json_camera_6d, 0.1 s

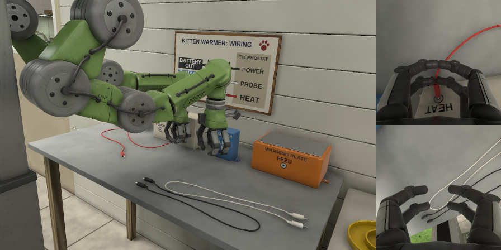R 76 90 902, -5 95 30, 38 30 -88, 34, tips 18 -26 131, 18 25 130, -18 25 130, -18 -25 130. L -52 74 1179, -12 96 23, -67 -25 70, 0, tips 18 5 131, 18 -5 132, -18 -13 131, -18 2 131. Base. Camera 466, 5 -95 -30
{"right": {"position": [0.076, 0.090, 0.902], "rotation": [0.924, -0.073, 0.375, 0.379, 0.297, -0.876], "gripper": 0.034, "thumb": [0.018, -0.026, 0.131], "index": [0.018, 0.025, 0.130], "middle": [-0.018, 0.025, 0.130], "ring": [-0.018, -0.025, 0.130]}, "left": {"position": [-0.052, 0.074, 1.179], "rotation": [-0.730, 0.069, -0.680, -0.673, -0.253, 0.695], "gripper": 0.000, "thumb": [0.018, 0.005, 0.131], "index": [0.018, -0.005, 0.132], "middle": [-0.018, -0.013, 0.131], "ring": [-0.018, 0.002, 0.131]}, "base": [0.000, 0.000, 0.000]}

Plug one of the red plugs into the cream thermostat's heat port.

{"right": {"position": [0.077, 0.090, 0.902], "rotation": [0.924, -0.072, 0.376, 0.379, 0.296, -0.877], "gripper": 0.034, "thumb": [0.018, -0.025, 0.131], "index": [0.018, 0.025, 0.130], "middle": [-0.018, 0.025, 0.130], "ring": [-0.018, -0.025, 0.130]}, "left": {"position": [-0.048, 0.070, 1.182], "rotation": [-0.729, 0.075, -0.681, -0.674, -0.252, 0.694], "gripper": 0.000, "thumb": [0.018, -0.012, 0.117], "index": [0.018, 0.021, 0.110], "middle": [-0.018, 0.012, 0.114], "ring": [-0.018, -0.022, 0.111]}, "base": [0.000, 0.000, 0.000]}
